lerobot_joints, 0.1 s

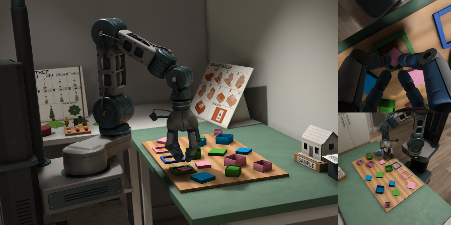R joints -30 82 -6 134 0 51 -57, 362 -118 67, 1 0 -100, 100 8 1, 23, tips 0 -21 158, 22 0 157, 0 21 157, -21 0 158. Torso joints 483. Base. Camera -341 -1416 535, 44 87 -21, 89 -46 -6
{"j1.pos": -30.1, "j2.pos": 82.2, "j3.pos": -5.8, "j4.pos": 134.5, "j5.pos": -0.4, "j6.pos": 51.2, "j7.pos": -56.7, "grip.pos": 15, "thumb_x.pos": 0.0, "thumb_y.pos": -21.1, "thumb_z.pos": 157.5, "index_x.pos": 21.7, "index_y.pos": 0.0, "index_z.pos": 157.3, "middle_x.pos": 0.0, "middle_y.pos": 21.4, "middle_z.pos": 157.4, "ring_x.pos": -21.3, "ring_y.pos": 0.0, "ring_z.pos": 157.5, "t1.pos": 483.3, "forward.pos": 0.0, "left.pos": 0.0, "turn_left.pos": 0.0}

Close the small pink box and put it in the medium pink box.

{"j1.pos": -30.2, "j2.pos": 81.6, "j3.pos": -3.6, "j4.pos": 136.0, "j5.pos": 0.4, "j6.pos": 47.5, "j7.pos": -56.5, "grip.pos": 15, "thumb_x.pos": 0.0, "thumb_y.pos": -21.0, "thumb_z.pos": 157.5, "index_x.pos": 21.6, "index_y.pos": 0.0, "index_z.pos": 157.3, "middle_x.pos": 0.0, "middle_y.pos": 22.0, "middle_z.pos": 157.4, "ring_x.pos": -22.1, "ring_y.pos": 0.0, "ring_z.pos": 157.6, "t1.pos": 483.3, "forward.pos": 0.1, "left.pos": 0.0, "turn_left.pos": 0.0}
